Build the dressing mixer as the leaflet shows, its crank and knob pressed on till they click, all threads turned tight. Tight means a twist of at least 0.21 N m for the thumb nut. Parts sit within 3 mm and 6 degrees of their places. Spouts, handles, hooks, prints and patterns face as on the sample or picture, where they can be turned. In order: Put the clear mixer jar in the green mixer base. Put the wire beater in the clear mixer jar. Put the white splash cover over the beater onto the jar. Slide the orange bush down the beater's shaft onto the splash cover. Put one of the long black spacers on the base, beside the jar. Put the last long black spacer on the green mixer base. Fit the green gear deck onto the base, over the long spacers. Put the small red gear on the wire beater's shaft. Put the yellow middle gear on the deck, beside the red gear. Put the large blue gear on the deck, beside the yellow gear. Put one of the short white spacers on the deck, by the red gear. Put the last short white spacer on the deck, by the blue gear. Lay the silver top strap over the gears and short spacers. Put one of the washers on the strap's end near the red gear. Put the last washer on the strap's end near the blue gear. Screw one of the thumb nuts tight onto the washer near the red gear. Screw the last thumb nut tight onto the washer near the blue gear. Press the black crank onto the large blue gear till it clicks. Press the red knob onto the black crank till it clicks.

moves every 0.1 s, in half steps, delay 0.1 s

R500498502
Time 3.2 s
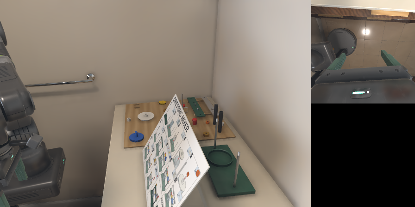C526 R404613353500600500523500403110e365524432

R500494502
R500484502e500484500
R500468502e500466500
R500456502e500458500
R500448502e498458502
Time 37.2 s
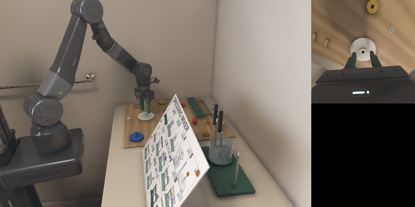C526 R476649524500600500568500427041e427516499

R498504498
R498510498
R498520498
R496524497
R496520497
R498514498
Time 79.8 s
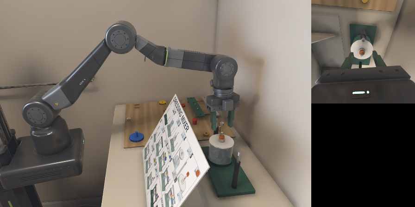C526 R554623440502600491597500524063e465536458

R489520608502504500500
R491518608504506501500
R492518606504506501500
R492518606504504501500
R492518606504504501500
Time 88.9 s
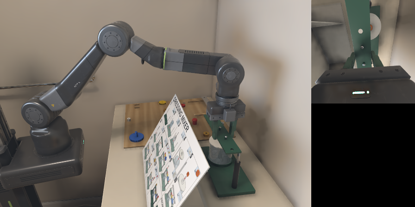C526 R549617412500600500600500508047e464536441

R523502506
R511506504
R504512503
R500514502
R498514502
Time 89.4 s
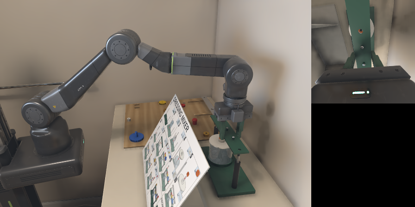C526 R555619414500600500600500508047e468542442

R498512500
R500510500
R500508500
R500506502
R495502503
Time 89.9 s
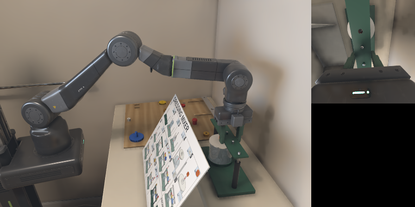C526 R555623413500600501600500508047e469544441

R493502505
R491502507
R493498505
R496500501
R500504500
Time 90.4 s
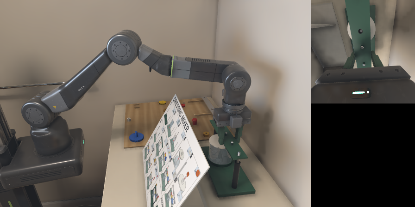C526 R555624414500600500600500508047e468542442

R500514500
R498520500
R498520502
R498514502
R498506502
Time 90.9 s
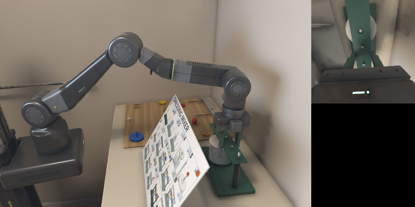C526 R555629414500600500600500508047e470545441

hold
hold
R498500502500500500511
hold
hold
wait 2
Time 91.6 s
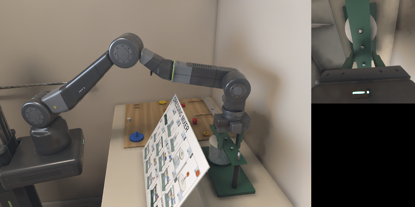C526 R555630414500600500600500508058e470545441

hold
R498490502
R498480502
R497462504
R495440507
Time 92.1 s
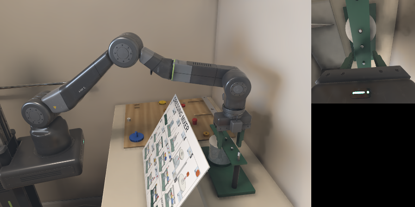C526 R555627414500600500600500508058e470545441

R492438525
R487454551
R485472577
R482484594
R478492604
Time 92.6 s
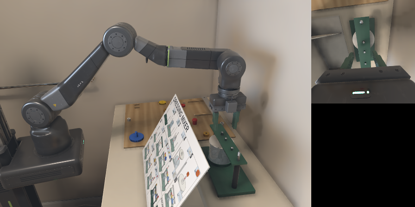C526 R553616427500600500600500508058e465537447

R477496608
R479498606500500500486
R478504606
R478510604
R478516602
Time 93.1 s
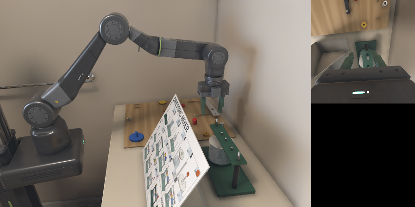C526 R547616459500600500600500508058e458529464

R480520602500502500500
R480526602
R481530600
R479530598
R479530598
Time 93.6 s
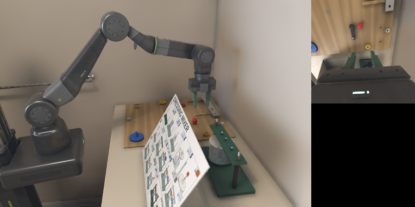C526 R542624487500600499600500507044e456530477

R479530600
R479532600
R481530598
R481530598
R481530598502502500500
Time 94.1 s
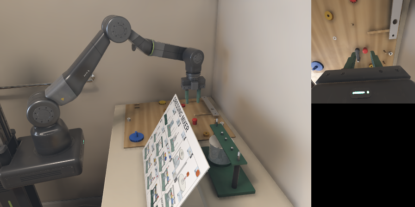C526 R537632512500600499600500507044e455534489

R479532598
R479530596
R479530596
R481530598
R483534586
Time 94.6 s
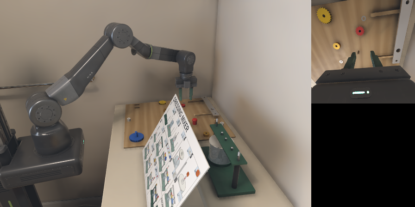C526 R531642542500600500600500506044e454545507

R486540567
R490540543
R495532519
R497520504
R498508498500502498500
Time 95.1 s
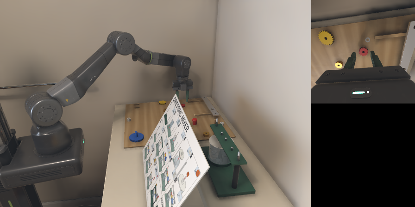C526 R529651553500600500600500506044e454553514

hold
R498496498500500500500
hold
hold
hold
R499496496
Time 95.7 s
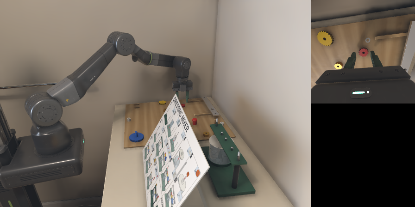C526 R529652553500600500600500506044e455554514

R499496494
R499498494
hold
hold
R499502496
R499510496
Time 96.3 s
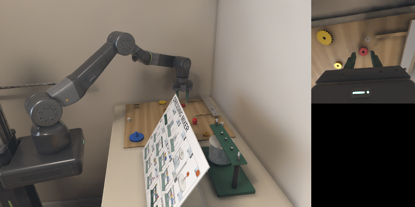C526 R529652552500600500600500506044e455553514

R501518496
R500524498
R498520498
R498512498
R498504498
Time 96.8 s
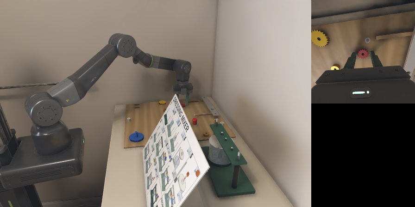C526 R530657552500600500600500506044e456556514

hold
R498498498500500500480
hold
hold
hold
hold
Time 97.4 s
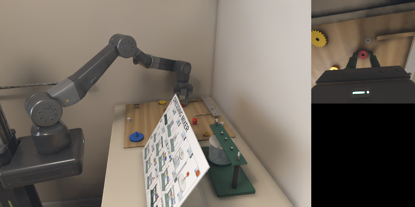C526 R530658552500600500600500506028e456557515

hold
R498496498500500500495
R498486498
R498470498
R500444490
R502426476
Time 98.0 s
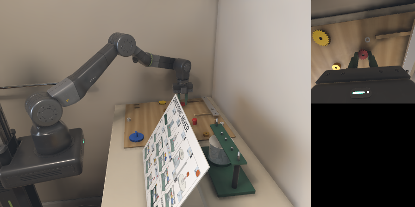C526 R530653552500600499600500506028e455555514

R509426447502498500500
R514438421
R517450403500498500500
R518462398
R518468396500496500500
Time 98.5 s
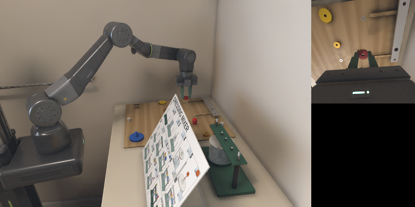C526 R533637533500600500600500507028e454542503

R520470394
R519470394498498500500
R519468394498498500500
R518468396500496500500
R518468396
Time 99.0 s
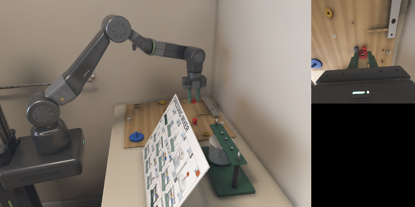C526 R539628504500600500600500510028e455534488

R518470396500498500500
R518468396498496500500
R518468396
R520470396500498500500
R520470396500498500500
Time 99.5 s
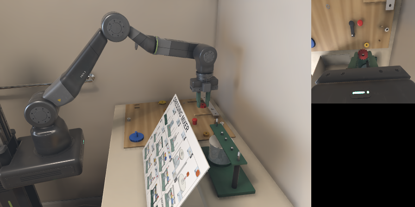C526 R545619472500600500599500513028e458530470

R518470396500496500500
R518468398
R518470398498498500500
R517470400498498500500
R517472403500498500500
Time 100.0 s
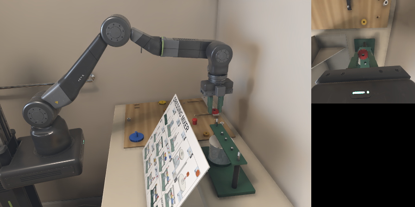C526 R550612447500600500599500516028e460531459

R514488421500498498500
R508506443
R503516470498498500500
R500520490
R498514500
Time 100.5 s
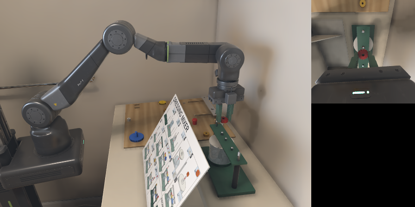C526 R553612430500600500598500517028e464536450

hold
R498498502
hold
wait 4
R495498503
hold
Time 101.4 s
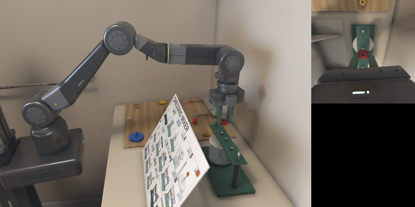C526 R554614430500600500598500517028e465536450

R497498504
hold
hold
R498506502
R498516502
R498526500
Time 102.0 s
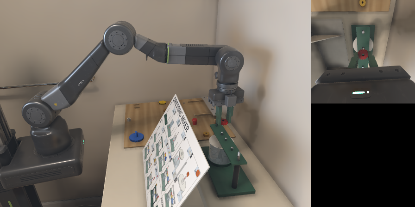C526 R553614431500600500598500517028e465536450

R498530500
R496528501
R498522502
R498516502
R498514500
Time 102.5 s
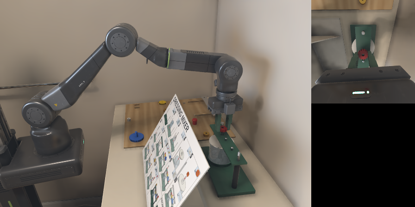C526 R554622431500600500598500517028e466538450

R498512500
R498512502
R498512502
R496510501
hold
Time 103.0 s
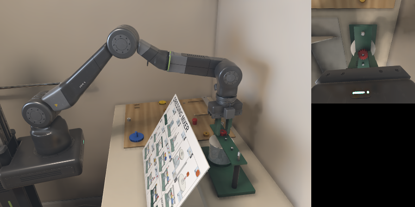C526 R554626431500600500598500517028e467540450

hold
hold
R498500502500500500511
hold
hold
hold
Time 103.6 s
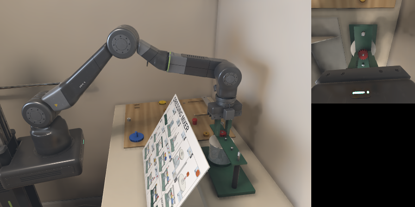C526 R553627431500600500598500517032e467539450

hold
hold
R498490500
R498480500
R497464506
R491448517
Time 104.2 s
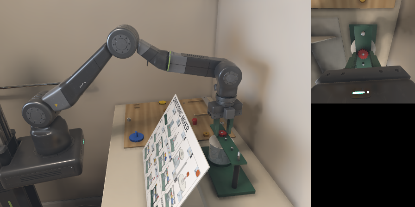C526 R553625430500600500598500517039e467539450

R483448540502502500500
R472462566504502501500
R463478585504502501500
R459486594504502501500
R458490600504502501500
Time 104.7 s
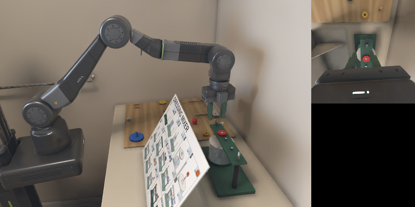C526 R548615444500600502599500516039e460530456

R458494602504502501500
R458498600504502501517
R459504598506504501500
R459508598506504501500
R459514598506502501500
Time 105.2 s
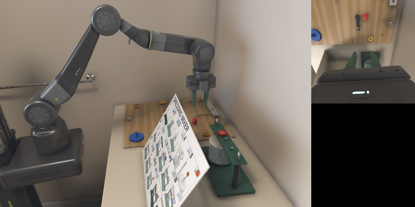C526 R537614471499600506599500514039e451522468

R459520598
R459524596504502501500
R459526596506504501500
R459526596
R459526594506502501500
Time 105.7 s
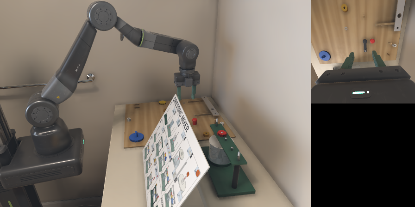C526 R525621501499599511599500511056e444520481

R459528594506502501500
R461528595506502499500
R461528597504502499500
R459526594504502501500
R461526595506502501500
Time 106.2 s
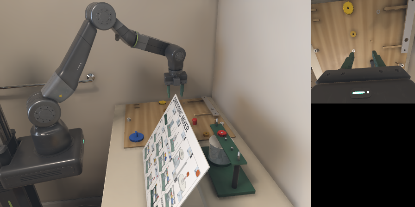C526 R516628526499599514600500509056e441522491

R461526595506502501500
R459526594506502501500
R460528592506502501500
R462534589504504499500
R469544576504502499500
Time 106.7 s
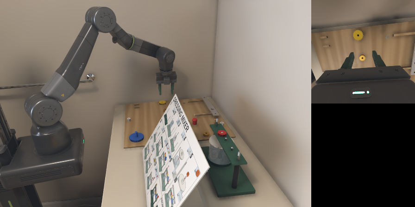C526 R505636552498598518600500507056e438527504

R477558551504500501500
R487556526
R494540509
R498520502
R498506498
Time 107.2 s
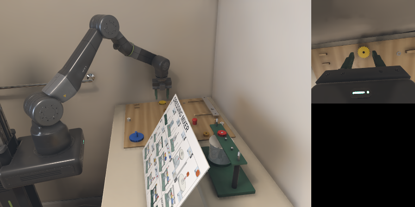C526 R500651565499598520600500506056e439535514

hold
hold
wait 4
R499498494
hold
R501498496
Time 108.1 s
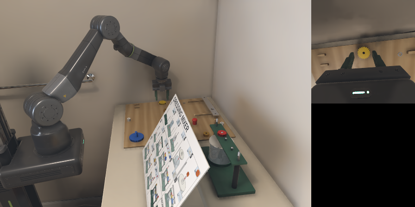C526 R500651565499598520600500506056e439535514

hold
hold
R498504498500502500500
R498510498
R500518498
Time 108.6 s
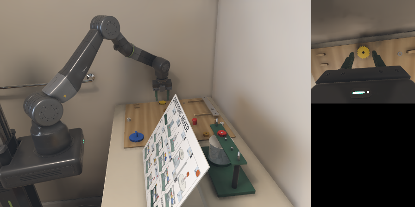C526 R500652565499598520600500505056e439536514

R500522498
R500520498
R498512498
R498504498
R498500498
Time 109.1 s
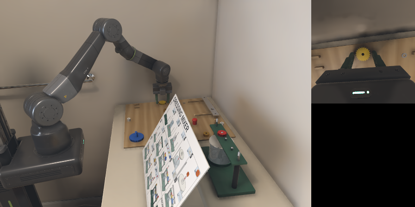C526 R500657565499598520600500505056e441539515

R498498498500502500480
hold
R498498498
hold
hold
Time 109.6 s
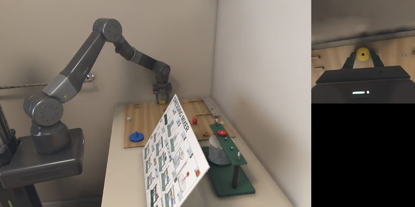C526 R500657565499598520600500504040e441539516

hold
R498496498500500498494
R498486498
R499472496
R503452484
R509436469502498500500
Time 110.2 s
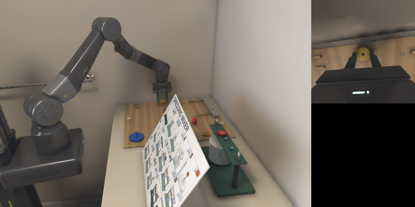C526 R500655565500598520600499504040e440537515

R520440443
R531454418
R535462405
R536464401498498502500
R534464400
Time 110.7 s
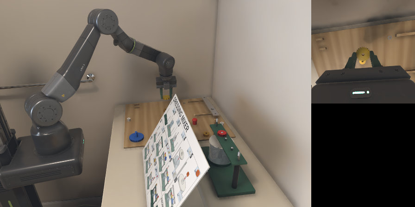C526 R508640545499598521600500505040e441526499

R534464400
R534464400
R536464401500498500500
R536466401
R536466401
